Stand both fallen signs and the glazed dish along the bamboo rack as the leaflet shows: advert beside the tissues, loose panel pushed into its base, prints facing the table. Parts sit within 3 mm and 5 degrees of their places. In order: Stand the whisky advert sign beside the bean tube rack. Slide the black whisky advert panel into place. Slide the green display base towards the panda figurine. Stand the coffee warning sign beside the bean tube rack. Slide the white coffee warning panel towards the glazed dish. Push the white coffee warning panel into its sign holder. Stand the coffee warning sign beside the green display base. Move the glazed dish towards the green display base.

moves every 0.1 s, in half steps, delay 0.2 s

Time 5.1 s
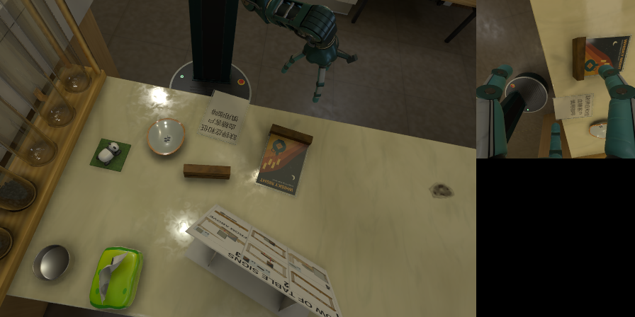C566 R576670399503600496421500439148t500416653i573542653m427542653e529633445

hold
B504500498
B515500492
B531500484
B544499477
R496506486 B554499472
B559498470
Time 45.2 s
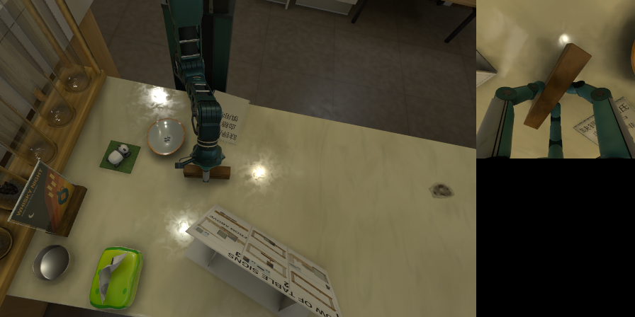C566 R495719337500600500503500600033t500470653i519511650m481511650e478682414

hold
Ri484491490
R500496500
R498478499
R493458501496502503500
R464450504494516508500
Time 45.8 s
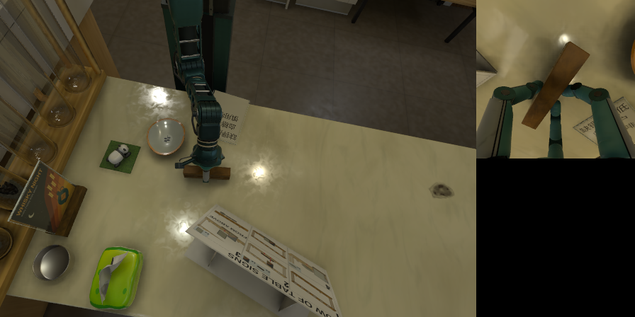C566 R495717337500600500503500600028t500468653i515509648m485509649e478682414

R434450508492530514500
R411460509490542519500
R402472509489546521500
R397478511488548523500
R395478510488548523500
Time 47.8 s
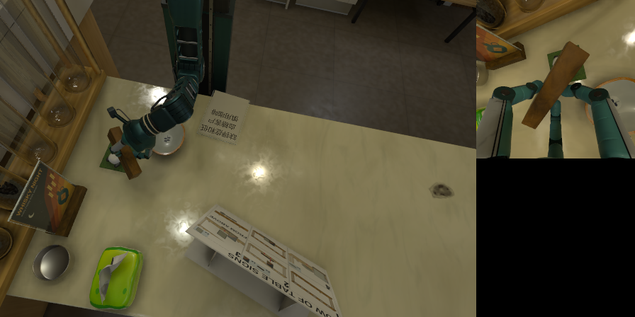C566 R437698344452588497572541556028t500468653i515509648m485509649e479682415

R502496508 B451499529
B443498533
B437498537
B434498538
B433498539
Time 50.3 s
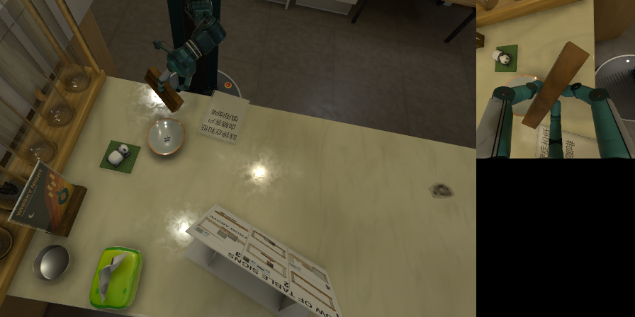C566 R456699405447584484559549564028t500468653i515509648m485509649e483682485

R434520476480542521500
R434518476480542521500
R434518476480542521500
R434520476480542521500
R432522475480542521500
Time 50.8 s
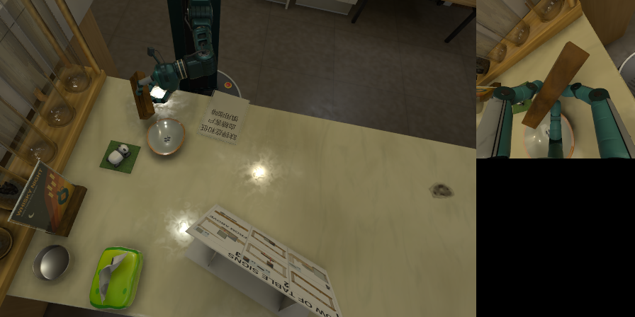C566 R436705398427569496566571525028t500468653i515509648m485509649e484681472

R429522476481540519500
R426522477483538518500
R417526481488528514500
R410532486491518509500
R418532492495510504500
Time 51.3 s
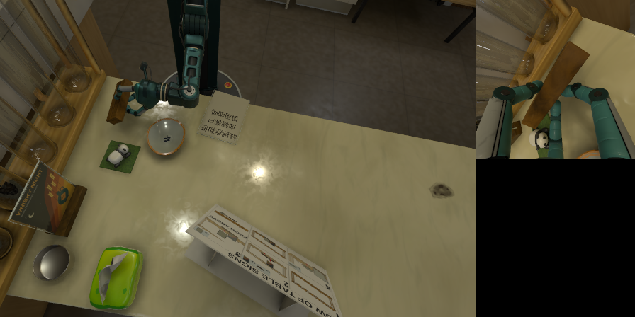C566 R415711392419557511556582493028t500468653i515509648m485509649e479673449

R438524497
R467514498
hold
hold
R502500501
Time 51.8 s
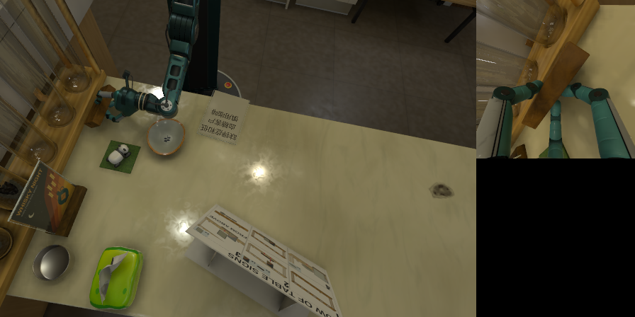C566 R404715391418556513555583491028t500468653i515509648m485509649e472666439

hold
hold
hold
R504520505498496499500
R506538510496494500500
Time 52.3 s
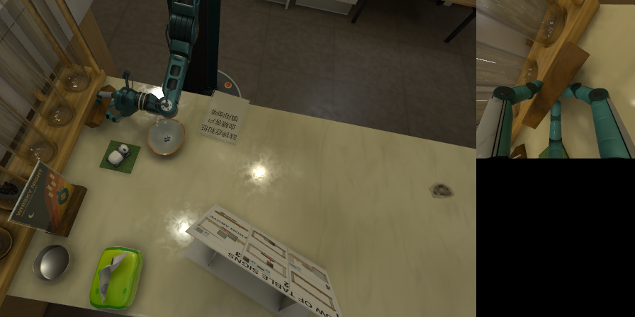C566 R404716391418556513555583491028t500468653i515509648m485509649e472666439

R504536509
R502520501500498500500
R501512498
R500508500501500498500t500526489i485492491m515491491
R497498501499502488500t500519492i492495495m508495495
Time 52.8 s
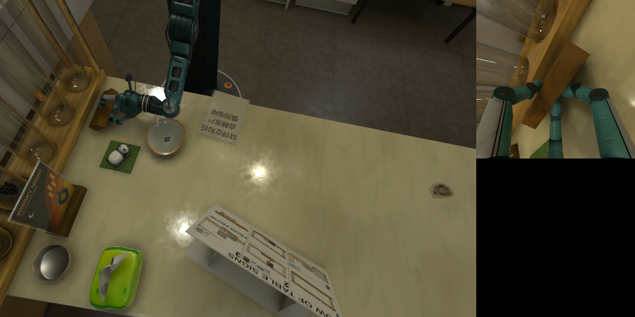C566 R404723392418557510556582491028t500468653i515509648m485509649e472665437

R495488502501504478500t500507497i505503502m495503501
R497488501500504479500t500498499i514508504m486508504
R501494498498500490500t500497499i516509504m484509504
R505500498498500495500t500496500i514508503m486508503
R510504498498500495500t500498500i506504501m494504501
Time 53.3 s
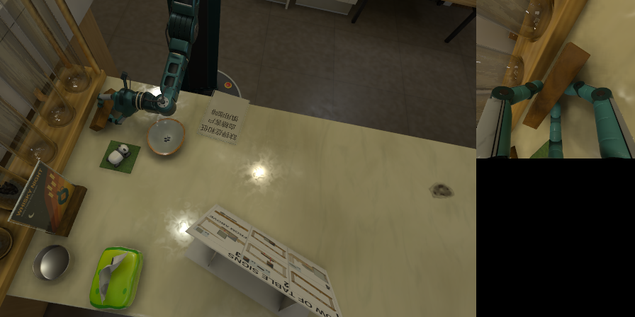C566 R404722392426566511566575490046t500466652i526515652m474515652e472668442

R513502498498500495500i501501500m499501500
R514502499499500493500
R515504497i498499500m502499500
R517506498499500497500
R517506498
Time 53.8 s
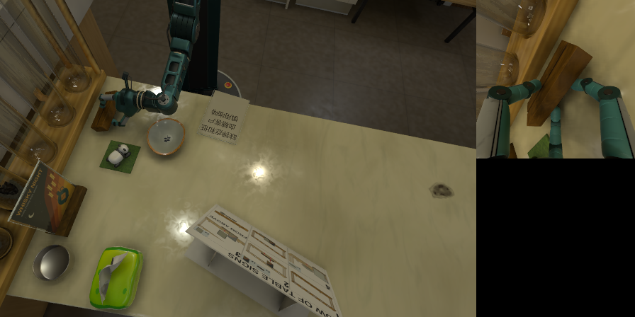C566 R408723392430570510570571489055t500464652i531518653m469518653e473669444

R514504499
R517502498
R520500497
R517500498
R513498498t500498501i502501500m498501500
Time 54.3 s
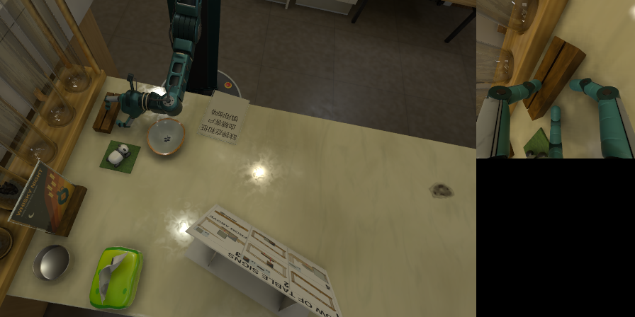C566 R413724391430571510570571489054t500464652i530518653m469518653e475669443

R522484505t500493501i507504500m494504500
R537464515t500487500i511507500m489506500
R546452541t500484500i514508500m486508500
R547450566t500483500i515509500m485509500
R540460582t500483500i516509500m484509500
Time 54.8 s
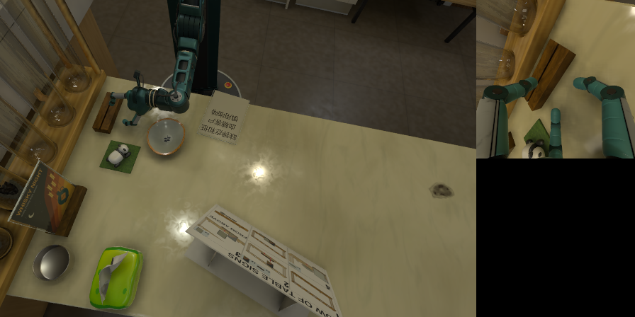C566 R421716397430571510570571489084t500449653i543525653m457525653e479674451

R532472585t500488499i512507499m488507499
R520486569
R510496546i503502500
R504500522t500499500
hold
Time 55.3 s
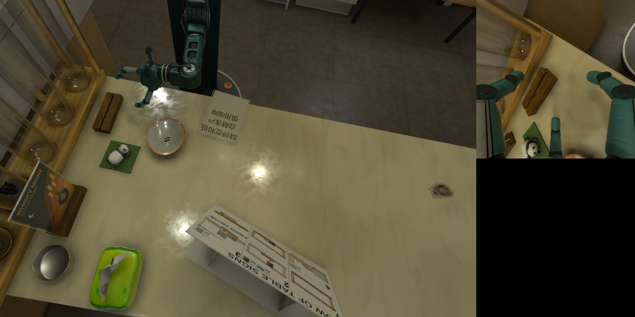C566 R427711414430571510570571489115t500434652i558533652m443533652e482680471

R500500500
R500500500
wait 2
R530500491500492491500
R564500482500482479500
R596500474498474470500
